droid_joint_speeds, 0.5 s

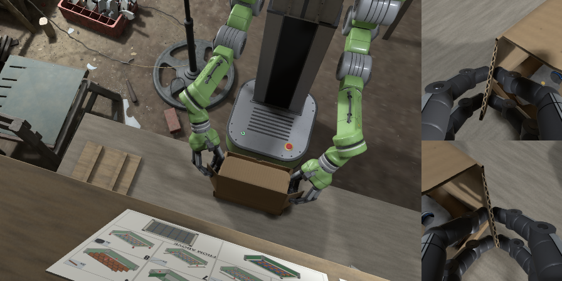R joints 5 -17 81 50 54 -97 76, 632 -140 164, 55 36 -75, 64 -77 10, 0, tips 18 -9 147, 18 5 146, -18 10 146, -18 -3 144. L joints 4 -20 93 38 52 -91 73, 632 137 165, 55 -37 -75, -63 -77 -8, 0, tips 18 8 146, 18 -8 146, -18 -13 148, -18 2 146. Torso joints 722. Base. Camera 1010 7 1400, -36 -13 -92, -31 95 -2

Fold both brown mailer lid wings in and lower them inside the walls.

[-0.32, -0.62, -0.03, 0.55, -0.85, 0.90, 0.81, 1.00, 0.000, 0.000, 0.000, 0.000, 0.000, 0.000, 0.000, 0.000, 0.000, 0.000, 0.000, 0.000, -0.31, -0.74, 0.05, 0.56, -0.83, 0.93, 0.85, 1.00, 0.000, -0.010, -0.004, 0.000, 0.016, -0.008, 0.000, 0.014, -0.006, 0.000, -0.014, -0.008, 0.000, 0.000, 0.000, 0.000]
